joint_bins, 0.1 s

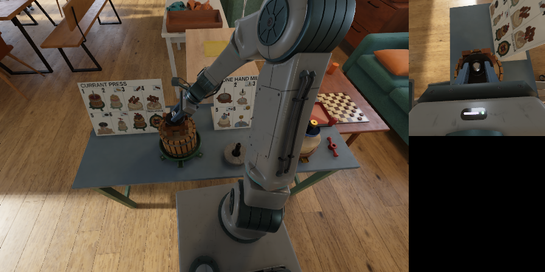R joints 16 23 28 124 52 37 61, 469 197 279, 5 64 -77, 100 -8 0, 36. Torso joints 540. Base. Head -8 57. Camera -6 140 819, 54 -8 -84, -15 -99 0

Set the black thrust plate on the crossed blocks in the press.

128 127 128 128 128 129 128 1 128 128 128 128 128 128
